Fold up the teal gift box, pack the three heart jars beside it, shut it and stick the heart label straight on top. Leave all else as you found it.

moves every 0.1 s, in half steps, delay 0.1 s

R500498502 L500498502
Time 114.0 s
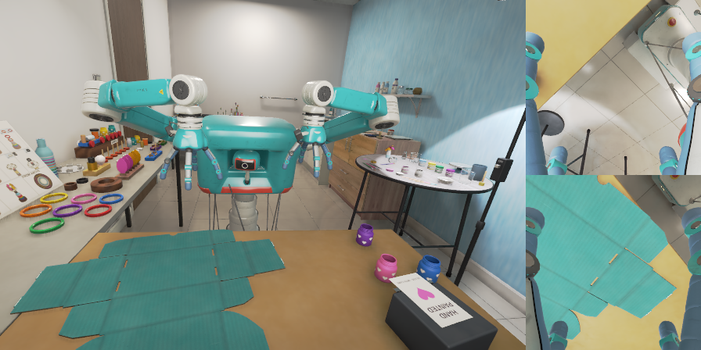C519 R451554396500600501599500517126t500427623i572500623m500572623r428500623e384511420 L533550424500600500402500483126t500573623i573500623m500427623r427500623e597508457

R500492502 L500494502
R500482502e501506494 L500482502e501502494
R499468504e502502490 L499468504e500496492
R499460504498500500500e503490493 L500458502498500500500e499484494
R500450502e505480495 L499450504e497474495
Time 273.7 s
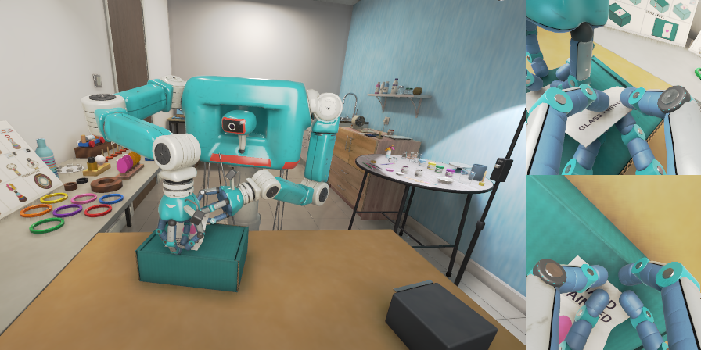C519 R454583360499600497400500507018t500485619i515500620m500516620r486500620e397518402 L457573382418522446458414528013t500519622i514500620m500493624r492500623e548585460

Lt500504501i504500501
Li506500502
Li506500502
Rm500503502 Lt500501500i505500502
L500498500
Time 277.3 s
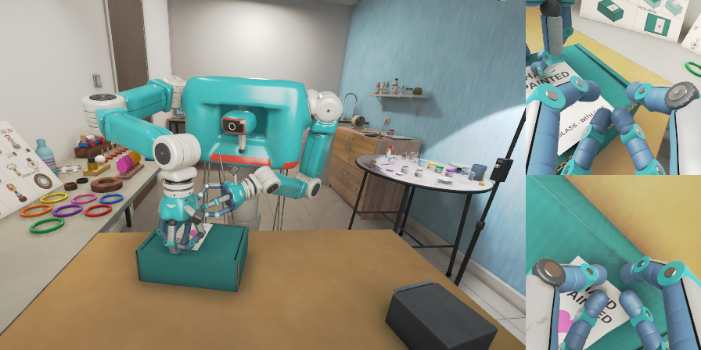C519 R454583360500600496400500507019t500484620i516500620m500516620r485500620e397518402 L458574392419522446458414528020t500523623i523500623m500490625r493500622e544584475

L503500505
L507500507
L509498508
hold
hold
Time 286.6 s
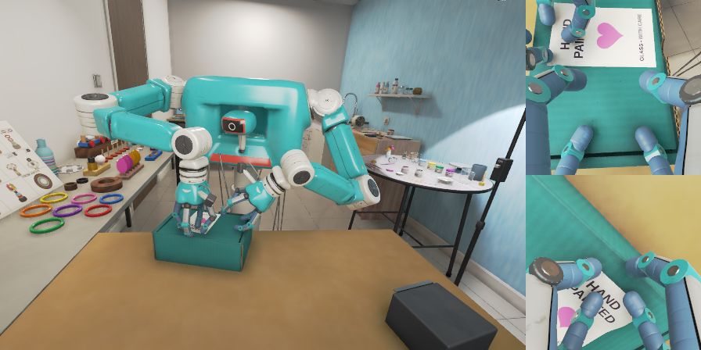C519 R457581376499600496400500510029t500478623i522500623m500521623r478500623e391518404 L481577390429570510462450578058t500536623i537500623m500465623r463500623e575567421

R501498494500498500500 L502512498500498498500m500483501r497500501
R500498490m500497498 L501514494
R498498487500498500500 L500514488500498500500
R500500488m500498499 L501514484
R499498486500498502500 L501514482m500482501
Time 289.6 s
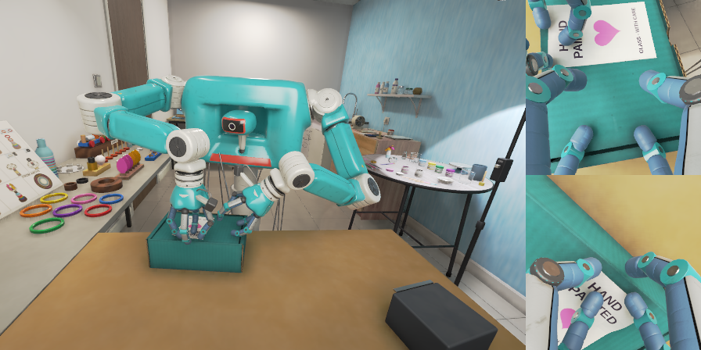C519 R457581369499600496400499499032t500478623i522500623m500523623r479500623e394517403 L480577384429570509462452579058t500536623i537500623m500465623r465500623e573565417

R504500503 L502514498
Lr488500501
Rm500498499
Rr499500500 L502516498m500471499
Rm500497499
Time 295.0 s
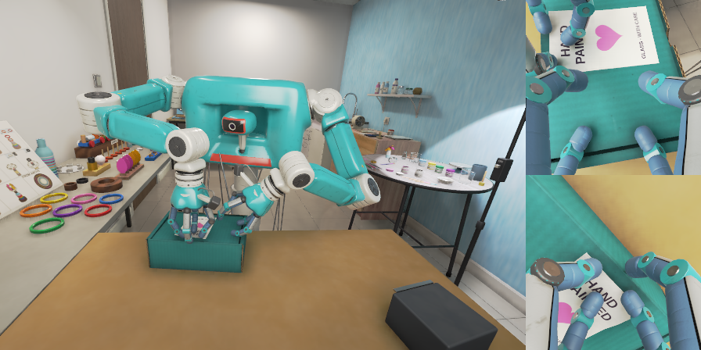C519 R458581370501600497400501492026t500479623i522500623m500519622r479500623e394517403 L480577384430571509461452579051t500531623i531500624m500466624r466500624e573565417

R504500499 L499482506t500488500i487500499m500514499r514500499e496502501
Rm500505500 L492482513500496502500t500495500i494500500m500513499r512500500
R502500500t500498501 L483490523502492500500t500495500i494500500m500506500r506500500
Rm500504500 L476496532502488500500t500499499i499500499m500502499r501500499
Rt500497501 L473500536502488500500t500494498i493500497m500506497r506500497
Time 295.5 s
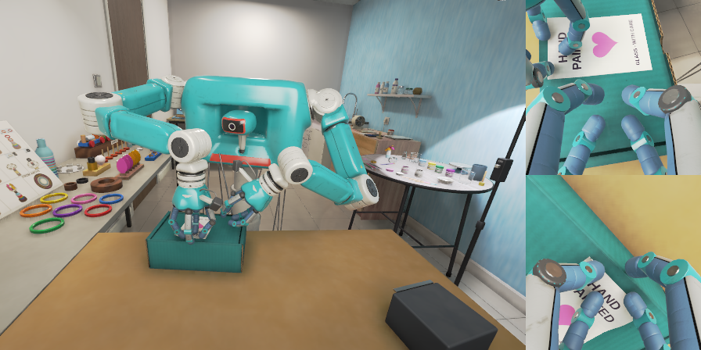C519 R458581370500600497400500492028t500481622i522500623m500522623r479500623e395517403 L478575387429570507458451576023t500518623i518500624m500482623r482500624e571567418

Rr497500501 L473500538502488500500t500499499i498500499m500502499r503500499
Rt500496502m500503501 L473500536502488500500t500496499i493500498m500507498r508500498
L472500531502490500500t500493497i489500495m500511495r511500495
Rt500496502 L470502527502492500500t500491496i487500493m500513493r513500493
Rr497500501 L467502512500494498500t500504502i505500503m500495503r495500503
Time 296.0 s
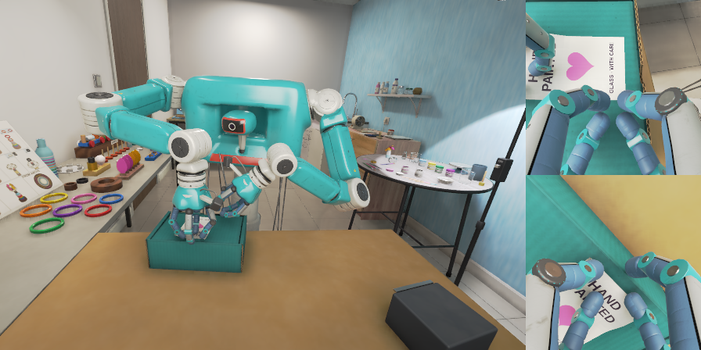C519 R458581370500600497400500492029t500480623i522500623m500523623r479500623e395517403 L471575395429570501451449571010t500512621i511500620m500489620r489500620e567570422

Rt500495502 L462502499i509500505
Rm500502501 L457504490500500500500t500506503e461502491
Rt500494502 L458504488e461502493
L461502489
L465504489
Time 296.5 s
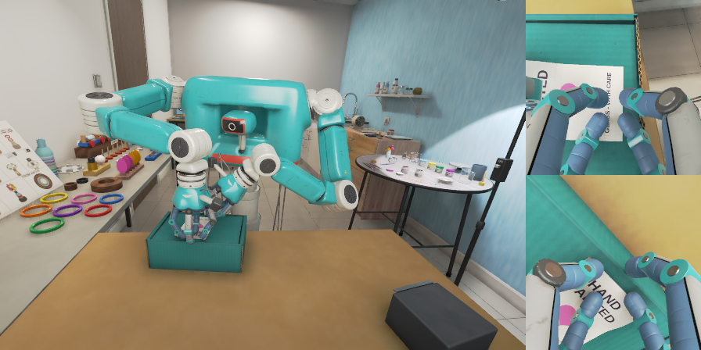C519 R458581369500600497400500492029t500479623i522500623m500522623r478500624e395517403 L459577395429570500449449570018t500516623i515500623m500484623r485500623e556571420

Rt500494501r498500500 L474506489
L485510491
L495512493
L499510496
L498510498
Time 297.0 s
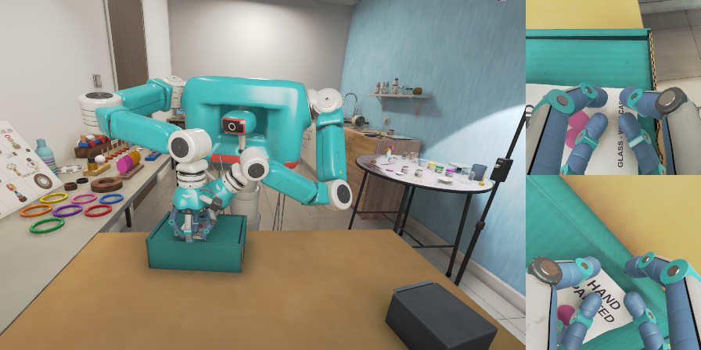C519 R458581369500600497400499492031t500477623i522500623m500522623r476500623e395517403 L454580392429570500449449570018t500516623i516500623m500484623r485500623e553570419

Rt500497502r501500500 L500512500
L500512502
Rm500503500r502500500 Lm500496502r497500501
Lm500495502
Lm500494503r495500502
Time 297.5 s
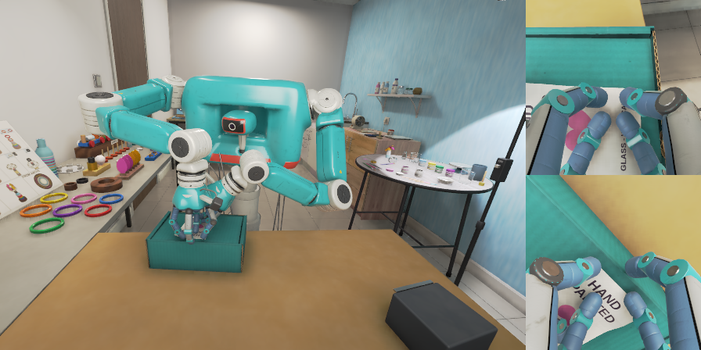C519 R458581370500600497400500492031t500478623i522500623m500523623r478500623e395517403 L454581392429570499450449570015t500516623i516500623m500488621r487500622e554571419

Rm500502500 Lm500493503r494500502
Rt500497501 L502512500m500492503
R498500500 L502516500m500491504r493500503
R498500498 L502518500m500490504r492500503
Rm500501500 L502522500m500489504
Lm500488505r491500504
R499500496 Lm500487505r490500504
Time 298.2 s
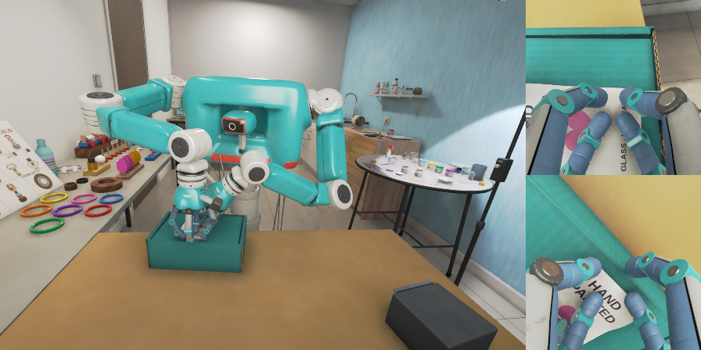C519 R458581369500600497400500492031t500478623i522500623m500523623r478500623e395517403 L454581392428569499450449571014t500516623i516500623m500488621r487500621e554571419

R499500494 Lm500486506r489500505
R500500492 Lm500485506
Lm500484506r488500505
R498498489 Lr487500505
R498498487 Lm500483506r486500505
R499498486m500500499 Lm500482506
R499498484 Lm500481507r485500506
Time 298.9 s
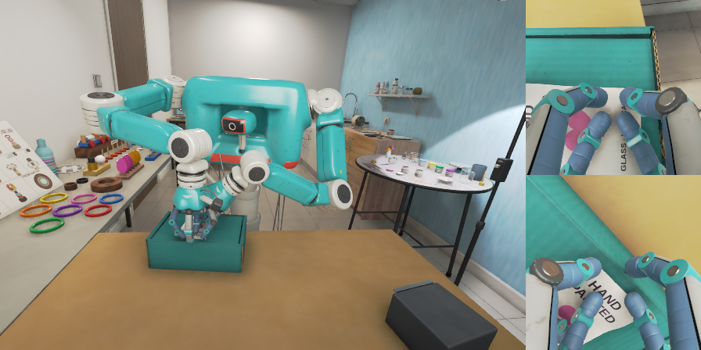C519 R459581369500600498400500492031t500478623i522500623m500523623r478500623e395517402 L454581392428569499450450571015t500516623i516500623m500488621r487500622e554571419

Rm500499500 Lm500480507r484500506
R497498481t500497502 L500524500m500479507r483500506
R498498479 Lm500478507
Lm500477507r482500506
R498498477 L500524500m500476507r481500506
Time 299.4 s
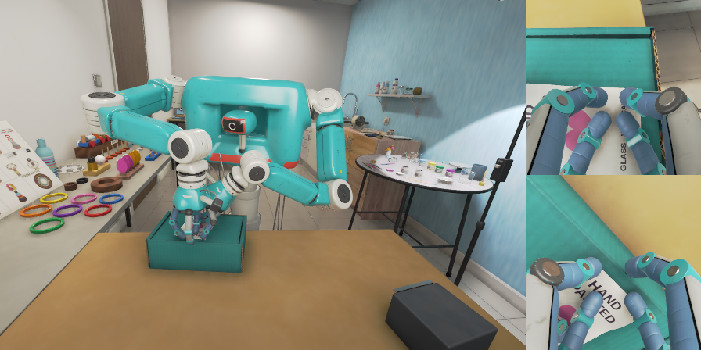C519 R459581369500600498400500492031t500478623i522500623m500523624r478500623e396517402 L454581392428569499450450571015t500516623i516500623m500488622r487500622e554571419

Rm500498499 Lr480500506
R498498477 Lm500475506r480500506
Lm500474506r479500506
hold
Rm500498498 Lm500474506r479500506
R498496479499498496500 Lm500473507r478500506
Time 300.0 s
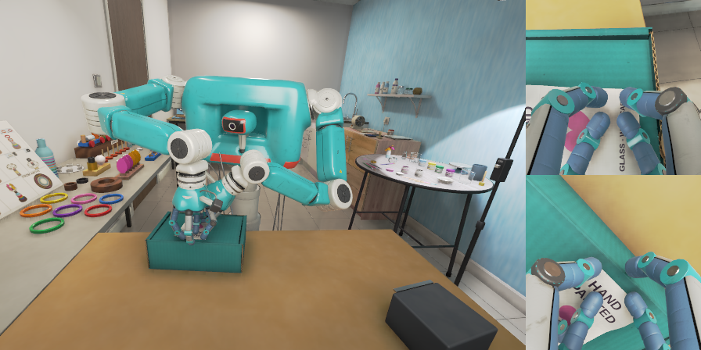C519 R459581369500600499400500492031t500478624i522500623m500523624r478500623e396517402 L454580392428569499450450571016t500516623i516500623m500487622r486500623e554571419

R496494479506498491500t500498501m500497498
R496494479510500488500 Lm500473506r478500505
R495492481511500486500 Lm500472506r477500505
R494492480511500484500t500501499
R494492480513500484500t500502499 Lm500472506
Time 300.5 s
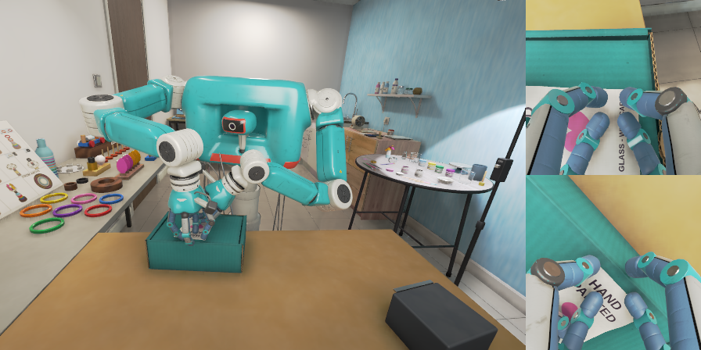C519 R458581369508599507401508493033t500476624i522500623m500523623r478500623e394519403 L454580392428569499450450571017t500516623i516500623m500486622r486500623e554571419

R495492481515500487500m500497498 Lm500471506r477500505
R495492481516500489500m500497498
R495494481516500493500m500496498
R495494481515500495500 Lm500471507r477500506
R495496481517500497500 Lm500470507
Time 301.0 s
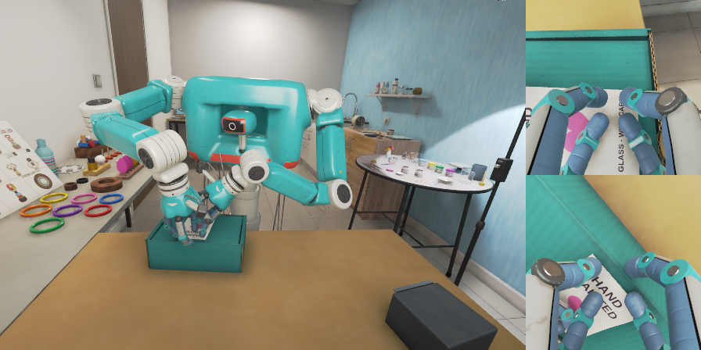C519 R458580368519596521402520497031t500478624i522500623m500523624r478500623e395521404 L454580392428569499450450571017t500516623i516500623m500485622r485500623e554571419

R495496481518500499500m500495497
R497496481514498499500
hold
R497496483506498499500m500494496 Lm500470506
hold
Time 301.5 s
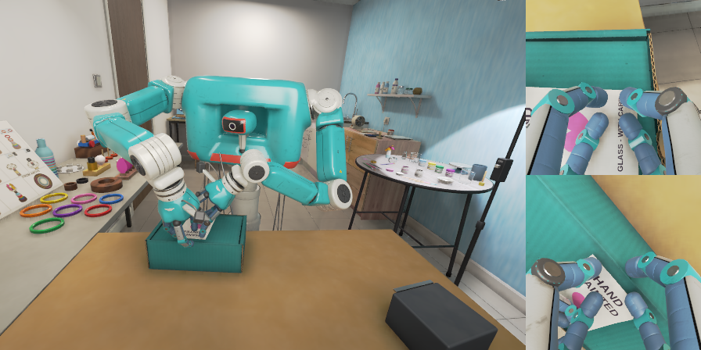C519 R458580368520594528402521499032t500478624i522500623m500523624r478500623e398522403 L454580393428569499451450571018t500516623i516500623m500485623r484500623e554571419

hold
R496496487496498497500m500493496
R496494489489498496500
R496494491487498493500m500492496
R496494491485496493500
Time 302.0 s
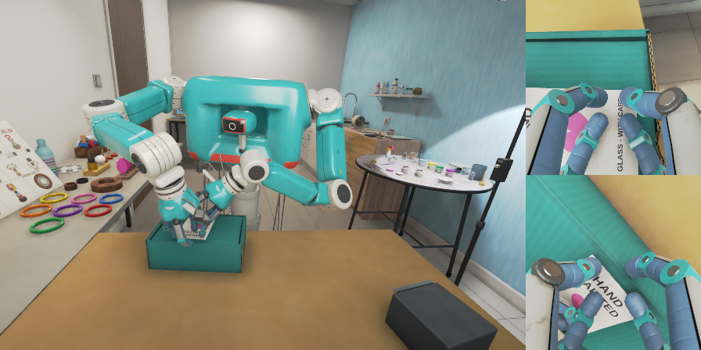C519 R458580368521595523402522498032t500478624i522500623m500523624r478500623e394522404 L454580392428569499451450571018t500516623i516500623m500484623r483500624e554571419

R498494491483496495500m500492495 Lm500470505r479500505
R498492491481498494500
R497492493481498494500
R497492493481498494500m500491495
R499492494481498494500 Lr480500505
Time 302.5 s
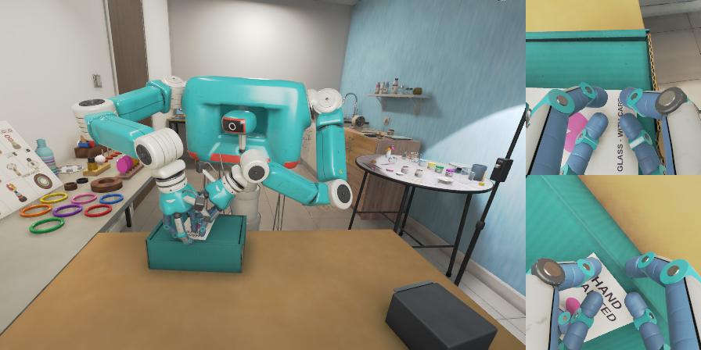C519 R458580369524597507403524493031t500478624i522500623m500523623r478500623e386522406 L454580392428569499451449571018t500516623i516500623m500484623r483500624e554571419

R499492494481498492500
R499492494481498492500
R501492494481498494500
R501494492487498495500m500492496
hold
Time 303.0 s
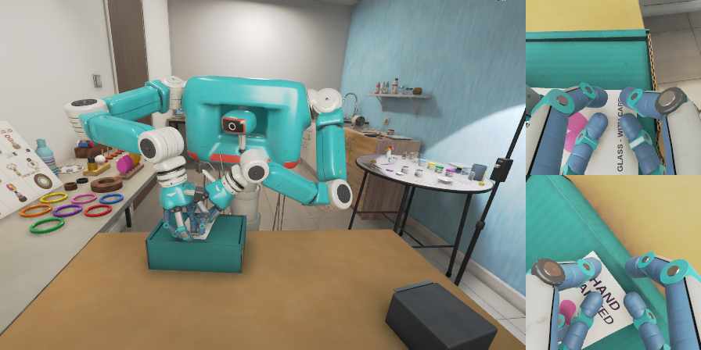C519 R457580369527596493404526487030t500478624i522500623m500521622r478500623e380522408 L454580392428569499451450571018t500516623i516500623m500484623r483500624e554571419

Lr481500505
Rm500493497
hold
Rm500493498
R504498489
R502500488
Rm500494498
R502502488 Lr482500504
Rm500495499
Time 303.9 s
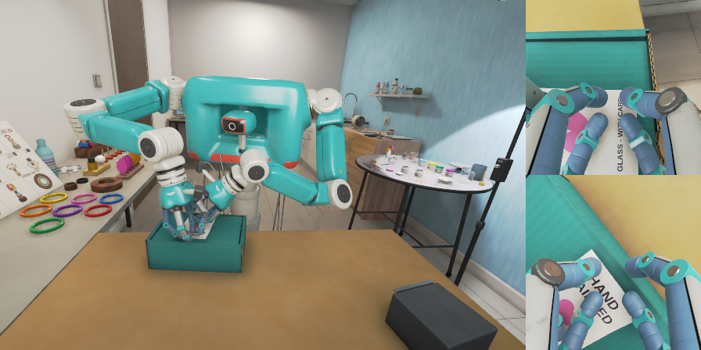C519 R457580369528596493404527487028t500478624i522500623m500520622r478500623e380522409 L454580393428569499451450571018t500516623i516500623m500484623r483500624e554571419

R502504488m500496500
Rm500497500
Rm500498500 Lm500469505
Rm500499501 Lr483500505
Rm500500501
Rm500501501
R507502487m500502501
R507502485498500498500
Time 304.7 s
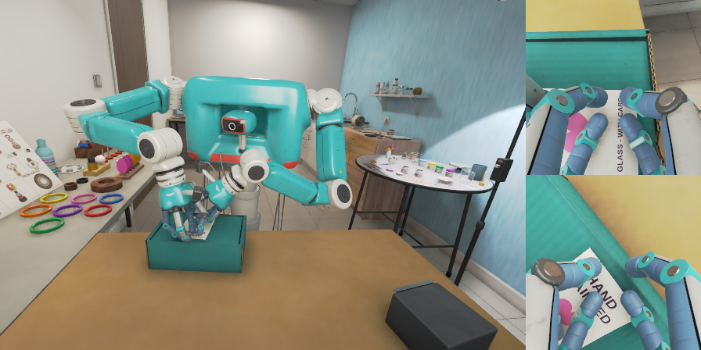C519 R456580369528596493404527488027t500478624i522500623m500518622r478500623e380522409 L454580393428569499451450571019t500516623i516500623m500484623r483500623e554571419

R505500483500500498500m500503502 L504530501
R504498480500500498500m500503502
R504496478500500498500m500504502 Lr484500505
R505494474500498498500 L504532501
R503494474500498498500 L504532503
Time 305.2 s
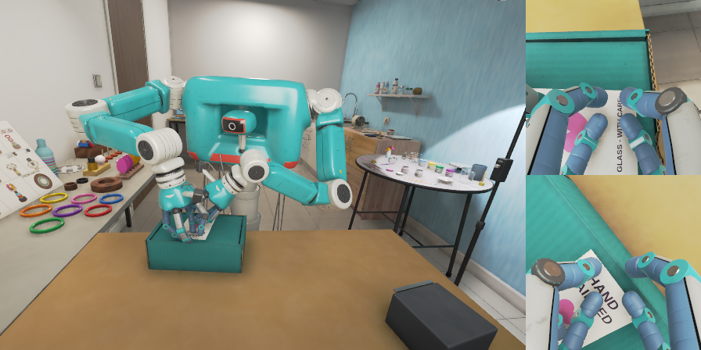C519 R457580369527596499404527489029t500478624i522500623m500520622r478500623e382522408 L454580393428569498451450571019t500516623i516500623m500484623r483500623e554571419

Rm500504503 Lm500470506
R501494474m500504502
hold
Lr485500504
Rm500504502 Lm500471505
hold
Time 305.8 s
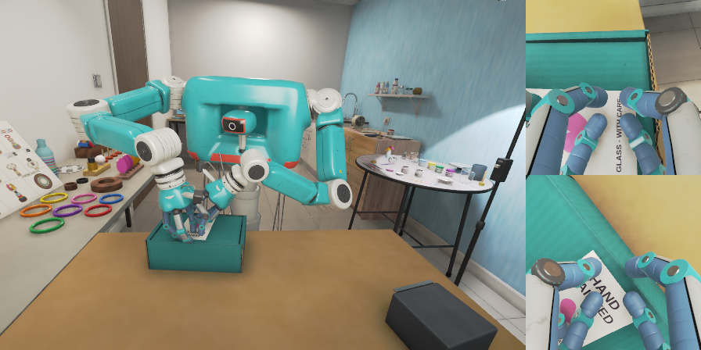C519 R457580369528596501404527490030t500478624i522500623m500521623r478500623e383522407 L454580393428569498451450571020t500516623i516500623m500483623r483500624e554571419

Rm500505502 Lr486500504
Lm500472506
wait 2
Lr487500504
hold
Rm500505502 Lm500473506
hold
Rm500506502 Lm500473505
Lr488500503
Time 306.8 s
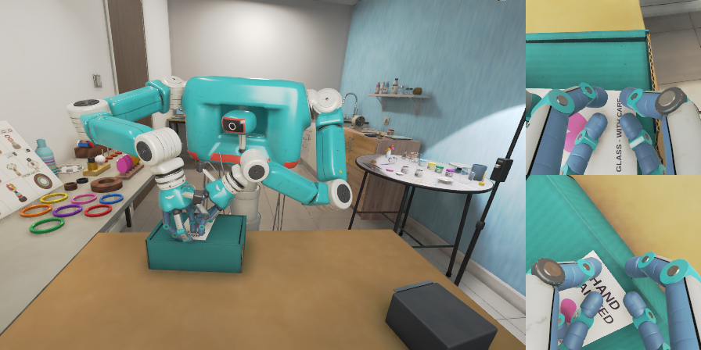C519 R457580369528596501404528490030t500478624i522500623m500521623r478500623e383522407 L454580393428569498450450571019t500516623i516500623m500483624r483500624e554571419

hold
hold
Lm500474505
Lr489500503
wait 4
Lm500475506r490500503
hold
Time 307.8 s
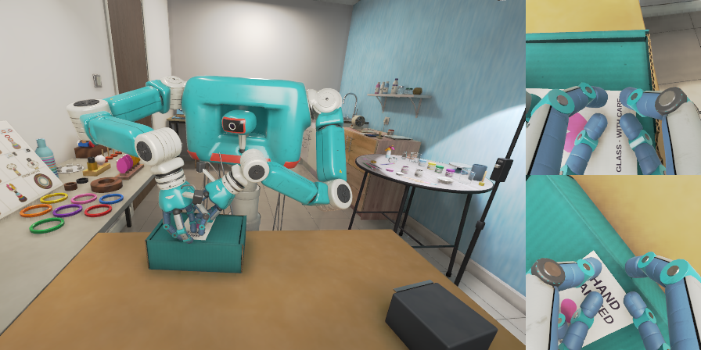C519 R457580369528596501404528490030t500478624i522500623m500522623r478500623e383522407 L454580393428569498451450571019t500516623i516500623m500483623r483500624e554571419

hold
hold
Rm500506501
Lm500476505r491500502
hold
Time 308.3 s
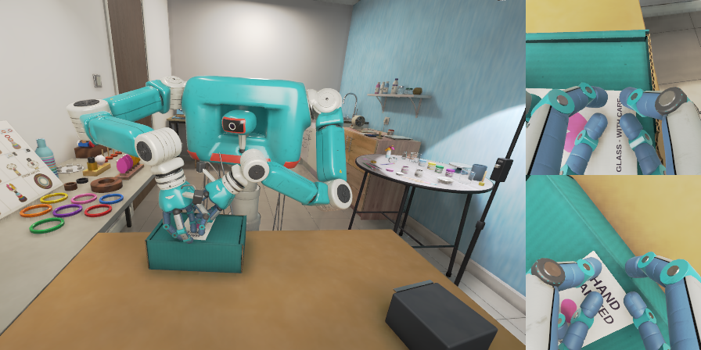C519 R457580369528596501404528490030t500478624i522500623m500522623r478500623e383522407 L454580393428569498450450571019t500516623i516500623m500483624r483500624e554571419

Rm500506502
hold
Lr492500503
hold
hold
